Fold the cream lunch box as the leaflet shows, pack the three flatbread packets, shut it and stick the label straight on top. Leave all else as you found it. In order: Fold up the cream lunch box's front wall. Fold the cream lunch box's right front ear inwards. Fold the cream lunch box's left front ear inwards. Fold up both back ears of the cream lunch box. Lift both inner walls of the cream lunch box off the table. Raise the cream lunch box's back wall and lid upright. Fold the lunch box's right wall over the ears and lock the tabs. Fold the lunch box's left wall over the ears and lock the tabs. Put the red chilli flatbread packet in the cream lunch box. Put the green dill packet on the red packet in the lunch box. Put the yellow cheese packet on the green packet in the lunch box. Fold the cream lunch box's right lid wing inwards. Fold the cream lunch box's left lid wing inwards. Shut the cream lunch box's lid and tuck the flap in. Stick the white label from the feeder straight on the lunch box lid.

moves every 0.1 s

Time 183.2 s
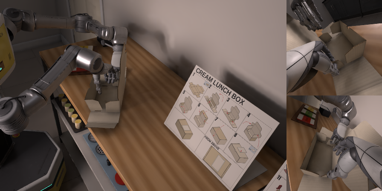C538 R459699525501600506531494595069t512509634i525601636m507588635r489590631e389672443 L469723572501600500501500600000t518458621i520444623m507451568r489454560e415685662

R507489463504483499500t502511500i500493500m500495500r500495500 Lt501482492
R506490462504484499500t501509500i500490500m500496500r500495500 Lt501482492
R502495461503486500500t500502500i500490500m500498500r500497500 Lt501482492
R498501459502490500500t500502500i500490500 Lt501482492
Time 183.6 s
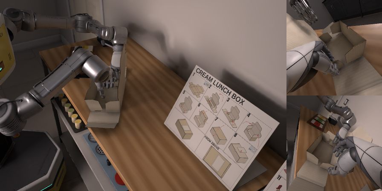C538 R461695510501599512509488599050t514520634i525591636m507581635r489583631e387672441 L469723572501600500501500600000t518458621i520444623m507451568r489454560e415685662

R493510457501494500500i500490500e486502487 Lt501482492
R489518458t501512498i500495499m500496499 Lt501482492
R492515474t500499500i500500499m500499500 Lt501482492
R497507491t500499500i500498500m500501500 Lt501482492
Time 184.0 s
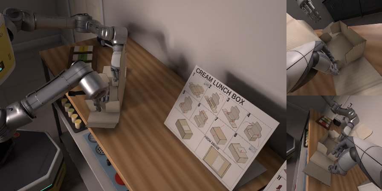C538 R458701494500599514503486599039t515526633i525582635m507578635r489581631e381673435 L469723572501600500501500600000t518458621i520444623m507451568r489454560e415685663

Lt501482492
Rm500501500 Lt501482492
R499499501500500500500i500499500 L499499501500500500500t501482492
Lt501482492
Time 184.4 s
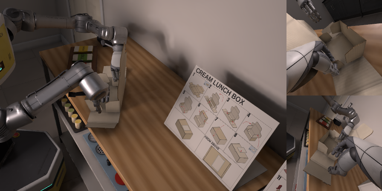C538 R458701494500599514503486599043t514522634i525580636m507581635r489581631e381673435 L469723572501600500501500600000t518458621i520444623m507451568r489454560e415685663

R499499500 L499500500t502482492
Lt502482492
Lt502482492
R498504498 L499502500t502477489i504520487
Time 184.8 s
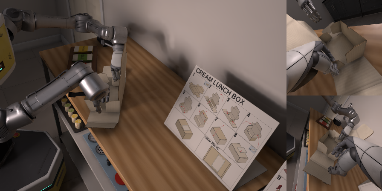C538 R458701494500599514503486599043t514522634i525580636m507581635r489581631e381673435 L469723572501600500501500600000t518458622i520444623m507451568r489454560e415685663

R497518489502500500500 L500506500500500501500t503474486i505523484
R496531482503500499500 L500508500t503474486
R498538484 L500508500500501501500t503474487
R500538491501500500500 Lt503474487
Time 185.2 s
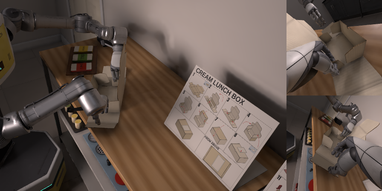C538 R457714488501599517503483599043t514522634i525580636m507581635r489581631e377680433 L468723572501600500502500600000t518458621i520444623m507451568r489454560e415685662

R500534498 Lt503474487
R500526501 L501507501500500501500t503474487
R500514501 Lt503474487
R500504501 Lt503474487
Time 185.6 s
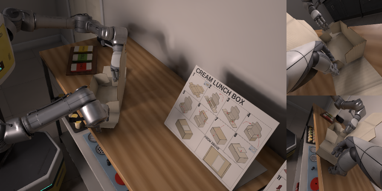C538 R457723487501599517503483598043t514522634i525580636m507581635r489581631e376685433 L469723572501600500501500600000t518458621i520444623m507451568r489454560e415685662

Lt503474487
Lt503474487
Lt503474487
Lt503474487
Lt503474487
R501500501 Lt503474487
Lt503474487
Lt503474487
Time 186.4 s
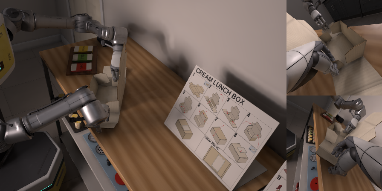C538 R458723488501599517503483598043t514522634i525580636m507581635r489581631e377686434 L469723572501600500501500600000t518458621i520444623m507451568r489454560e415685662

R500499501 Lt503474487
Lt503474487
R499499505501501500500 Lt503474487
R497498510502502500500e499500499 Lt503474487
R497494512505502500500e497500498 Lt503474487
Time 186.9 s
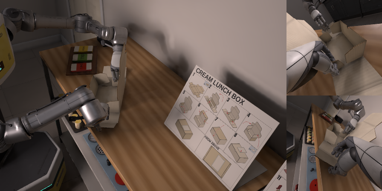C538 R457723490501598519505481598043t514521634i525580636m507581635r489581631e376686433 L469723572501600500501500600000t518458621i520444623m507451568r489454560e415685662

R498489511509501499500 Lt503474487
R500486511512500499500 Lt503474487
R501484512515500499500 Lt503474487
R501484515516500499500 Lt503474487
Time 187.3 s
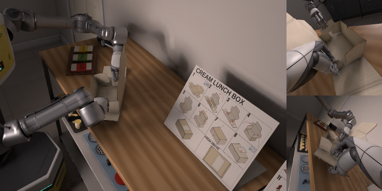C538 R457716496502593537505463593044t514521634i525580636m507581635r489581631e375688433 L469723572501600500501500600000t518458621i520444623m507451568r489454560e415685662

R501486518516500499500i500499500r500499500 Lt503474487
R504493520510500500500t500502500r500496500 Lt503474487
R507504520502500500500t501509499i500495499m500498500r500494500 Lt503474487
R508509514494500500500t501518497i499491498m500496499 Lt503474487
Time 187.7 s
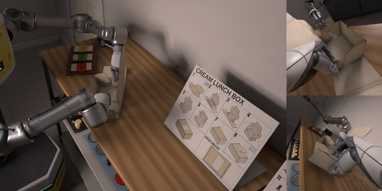C538 R459715503503589546505454589040t514522634i525577635m507580635r489577631e377692436 L469723572501600500501500600000t518458621i520444623m507451568r489454560e415685662

R506510506490500501500t502526494i499487497m500493498 Lt503474487
R505508500487500501500t502523494 Lt503474487
R504508498486500501500t501518494i500493498m500496499 Lt503474487i505522485
R503507499487500500500t498503499i500501500m500500501 Lt503474487
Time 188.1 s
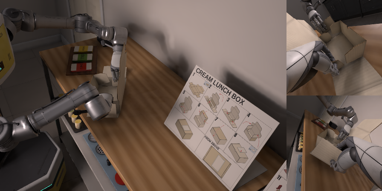C538 R461719502501596529505471596009t518545629i524565632m507573633r489575631e380688438 L469723572501600500501500600000t518458621i520444623m507451568r489454560e415685662

R502507499488500500500t498499502i500500501m500497501r500496500e508488503 Lt503474487
R501505500489500500500t498495503i500501502r500493500 Lt503474487
R501504500490500500500t498499501i500499501 Lt503474487
R501504500490500501500t499505499i500497500m500497500r500494500 Lt503474487
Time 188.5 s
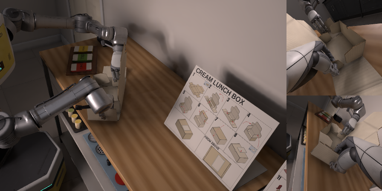C538 R461721501501599515505485599015t517538632i524566634m507571634r489569631e382684438 L469723572501600500501500600000t518458621i520444623m507451568r489454560e415685662

R500504499490500501500t500508498i500496499m500496499 Lt503474487
R500503500490500500500t500509497i500496499 Lt503474487
R500503500491500500500t500509497i500496499m500497499r500498500 Lt503474487
R500503501493500500500t500509497i500496499m500498500 Lt503474487
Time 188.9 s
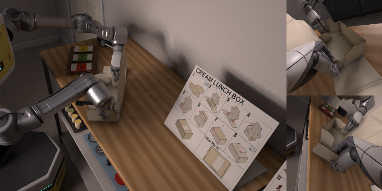C538 R462722500500600502505498600006t517542631i524561633m507566633r489565631e384681439 L469723572501600500501500600000t518458621i520444623m507451568r489454560e415685662

Rt500509497m500498500 Lt503474487
Rt500510497i500497499m500498500r500499500 Lt503474487
Rt500511497i499497500m500497500r500498500 Lt503474487
Rt500511496i499496499 Lt503474486
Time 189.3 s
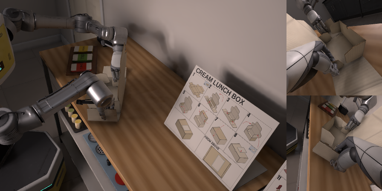C538 R462723500500600500505500600001t518545631i524560633m507564633r489564631e385681439 L469723572501600500501500600000t518458621i520444623m507451568r489454560e415685662

Rt500513495i499493498m500497499r500498500 Lt503474486
Rt500514495i499491497m500496499r500498500 Lt503474486
Rt500515494r500498500 Lt503474486
Rt501516493i499490496m500497499r500498500 Lt503474486
Rt501518492i499488495m499496499r500498500 Lt503474486
Rt501519492 Lt503474486
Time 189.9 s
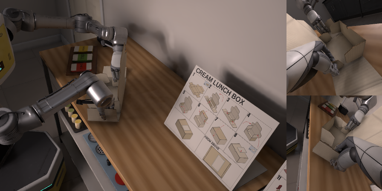C538 R462723500501600500505500600000t518545631i524559633m506560633r489561632e385681439 L469723572501600500501500600000t518458621i520444623m507451568r489454560e415685662

R500495506495500501500t501521491i498487495r500498500 Lt503474486
R501488512489500501500t501522491m500496499r500495498 Lt503474486
R501481517488500501500t501522490i498486494m500495498 Lt503474486
R501480518490500500500t501522490r500495498 Lt503474486
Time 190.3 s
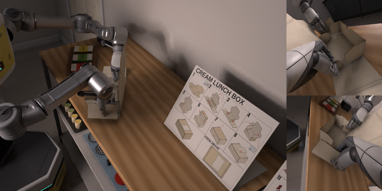C538 R462718503499599489505511599000t518546632i524559634m506560634r489560632e389676443 L469723572501600500501500600000t518458621i520444623m507451568r489454560e415685662

R501480518493500500500t501522490 Lt503474487
R501480518t501522490 Lt503474487
R501482520t501522490 L500506501t503474487
R501484521t501522490 Lt503474486
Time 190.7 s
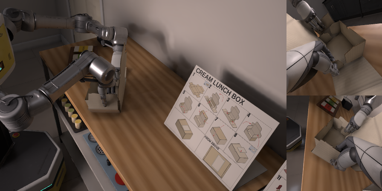C538 R462710510499599483505517598000t518546632i525559634m506560634r489560632e393671447 L469723572501600500501500600000t518458621i520444623m507451568r489454560e415685662

R501487522t501522490 Lt503474486
R501489523t501522490e510493513 Lt503474486
R501492517t501522490e508493510 Lt503473487
Rt501522490 Lt503473487
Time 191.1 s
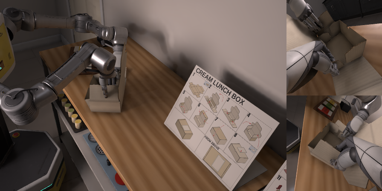C538 R463706519499598483505517598000t518546632i525559634m506560634r489560632e397668452 L469723572501600499501501600000t518458621i520444623m507451568r489454560e415685662

Rt501521490 Lt503474487
Rt501521490i497485493 Lt503474486
Rt501521490 Lt503474486
Rt501522490 Lt503473486
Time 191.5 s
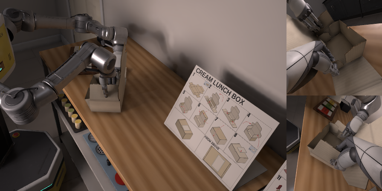C538 R463706519499598483505517598000t518546632i524559634m506560634r489560632e397668452 L469723572501600499501501600000t518458621i520444623m507451568r489454560e415685662

R499502493502500500500t501522490 Lt503473486
R498506483504500500500t501521490 Lt503473486
R498510476507500499500t501521490 Lt503474486
R498512475509500499500t501521490r500496498 Lt503474486
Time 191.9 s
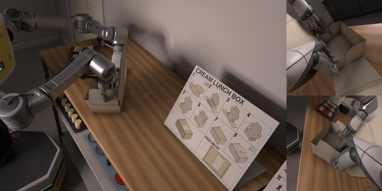C538 R462709512500600490505510599000t518546632i524559634m506560634r488560632e393671447 L469723572501600500502500600000t518458621i520444623m507451568r489454560e415685662

R498514476510500499500t501522490 Lt504473486
R499516478511500500500t501521490r500496499 Lt504473487
R499513484509500500500t500517493i498487495m500497499r500497499 Lt504473486
R499507493t500514495i498489496m500498499r500498499 Lt504474486
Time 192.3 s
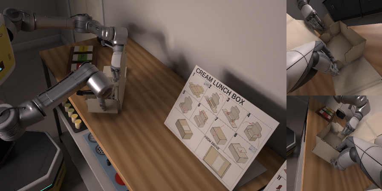C538 R462714504500600504505496600000t518546632i524559634m506560634r488560632e387677441 L469723572501600500501500600000t518458621i520444623m507451568r489454560e415685662

R499501499t500506498i499495498m500499500r500499499 Lt504474486
Rt500501500i500500499 Lt504473486
R499499500t500501500i501500500m500500499r500501500 Lt504473487i505522486
Rt500501499m500500499r500499500 Lt504473487
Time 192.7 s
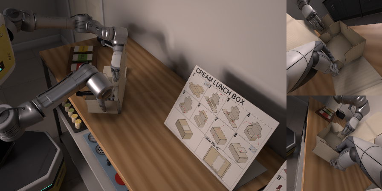C538 R462714504500600504505496600001t517543633i524560634m506560634r488561632e386678440 L469723572501600500502500600000t518458621i520444623m507451568r489454560e415685662

R499499499r500501500 Lt504473486
Ri500500499 Lt504474486
R499499499t500499499i499504499m500504500r500504500 Lt503474486i505522485
Rt500498500i499503500m500502501r500502500 Lt504474486
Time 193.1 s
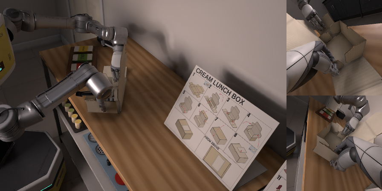C538 R462713503500600504505496600003t517543632i524562634m506562633r488563631e386678440 L469723572501600500502500600000t518458621i520444623m507451568r489454560e415685662

R499499499t499495500i500506500m500505501r500505500 Lt504474486
R499498499t499495501i501504501m500503501r500505500 Lt504474486
R499488497502500500500t499492502i501507501m500507501r500508500 Lt504474486
R500475494505500500500t498489502i500509501m500509501r500509500 Lt504474486
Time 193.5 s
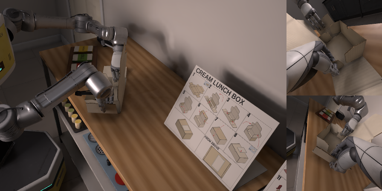C538 R461710502500600506505494600017t516535633i525569635m506568635r488570631e386677440 L469723572501600500502500600000t518458621i520444623m507451568r489454560e415685662

R499467492507500500500t498488501i500509501m500510501r500509500 Lt504473486
R499467490507500500500t500498500i500500501m501500500r501500500 Lt504473486
R499476484510501499500t500498500i501500500m501500500r501500500 Lt504474486
R499489476513500499500i500499500m500499500r500499500e490502491 Lt504474486
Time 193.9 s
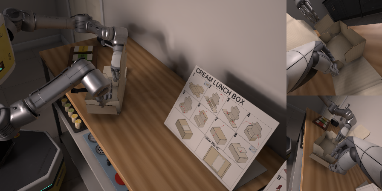C538 R461699497502598519505481598028t515529634i525573636m507572635r489573632e384674437 L469723572501600500502500600000t518458621i520444623m507451568r489454560e415685662

R499500469515500499500t499495500i500505499m500505500r500505500 Lt504474486
R500504467517500500500t499495500i500505500 Lt504473486
R500504476512500500500m500504500 Lt504473486i505522486
R500502490505500500500 Lt504473486
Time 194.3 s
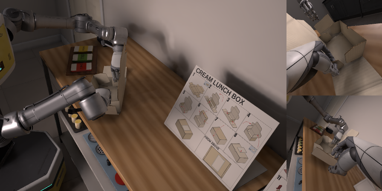C538 R461699486502593538505462593038t514524634i525578635m507577635r489578632e379678433 L469723572501600500501500600000t518458621i520444623m507451568r489454560e415685662

Lt504474486
Lt504473486
R500500501500500500500 Lt504473486
R500510500505500500500t500498500i500502500m500501500r500502500 Lt504473486
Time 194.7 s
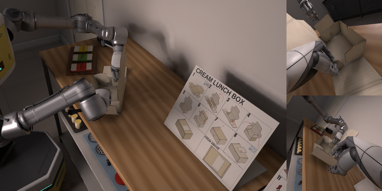C538 R461700486502592538505462592038t514524634i525578635m507578635r489578632e378679433 L469723572501600500502500600000t518458621i520444623m507451568r489454560e415685662

R499524500512500499500t500499500i500501500r500501500 Lt504473486
R499534501517500499500t500497500i500503500m500503500r500503500 Lt504473486
R500535502518500499500t500499500i499500500m500501500r500501500 Lt504473486
R500527509515500500500t499497500i500503500m500503500r500503500 Lt504473486
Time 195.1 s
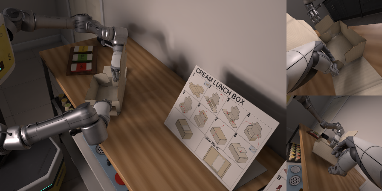C538 R461712488504581559504441581042t514522634i525580635m507580635r489581632e377691435 L469723572501600500501500600000t518458621i520444623m507451568r489454560e415685662

R500517518512500500500t500499500i500501500m500501500r500501500 Lt504473486
R501509525510500500500t499497500i500503500m500504500r500503500e503516510 Lt504473486
R501504527509500499500t500499500i500501500m500501500r500501500 Lt504473486
R501501527509500499500t499496500i500504500m500504500r500504500 Lt504473486
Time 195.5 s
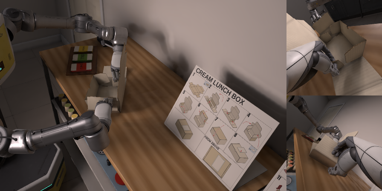C538 R462716498504571570504430571047t513519634i525582635m507583635r489583632e377699439 L469723572501600500501500600000t518458621i520444623m507451568r489454560e415685662

R501500527511500499500t500499500i500501500m500501500r500501500 Lt504473486
R502501529512500499500t499496500i500504500m500504500r500504500 Lt504473486
R502502530511500500500t500499500i500501500m499500500r500500499 Lt504473486
R501501529507500500500t499496500i500505500m500503500r500503500 Lt504473486
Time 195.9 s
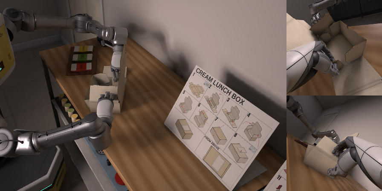C538 R463716510504559580503419559053t513516634i525586635m506586635r489586631e378707445 L469723572501600500501500600000t518458621i520444623m507451568r489454560e415685662

R501499526t500499500i500502500m499500500r500501500e504505508 Lt504473486
R500497523t499496500i500504500m500504500r500504500 Lt504473486
R500496520499500500500t500499500i500499500m500503500r500501500 Lt504473486
R500497520497500500500t499497500i500502500m501507501r500504500 Lt504473486
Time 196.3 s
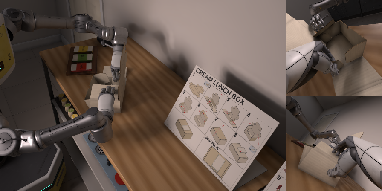C538 R463714519504559581503419559059t513514634i525588635m506588635r489588631e379708447 L469723572501600500501500600000t518458621i520444623m507451568r489454560e415685662

R501497519496500500500t500499500i500499500m501504501r500501500 Lt504473486
R500499515495500500500t499496500i500504500m501507500r500504500 Lt504473486
R500500509495501500500t500499500i500502500m500502500r500501500 Lt504473486
R500501506495501500500i500503500 Lt504473486
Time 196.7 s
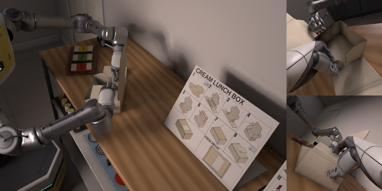C538 R463714523505565576504424564067t512510634i525591635m507594635r489592631e380707447 L469723572501600500501500600000t518458621i520444623m507451568r489454560e415685662

R500502504496500500500t500501500i500501500m499500500 Lt504473486
R501503503496500500500m500496500r500497500 Lt504473486
R501503502496500500500t500508500i500495500m500498500r500496500 Lt504473486
R500502501496500500500t500508500 Lt504473486
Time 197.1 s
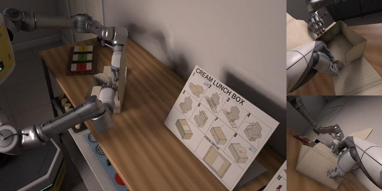C538 R463715524504569572504428569064t512511634i525590635m507593636r489588631e381705446 L469723572501600500501500600000t518457621i520444623m507451568r489454560e415685662

R500502501496500500500t500508500 Lt504473486
R500502501497500500500t500506500 Lt504473486
Rt500505500 Lt504473486
Rt499504500 Lt504473486
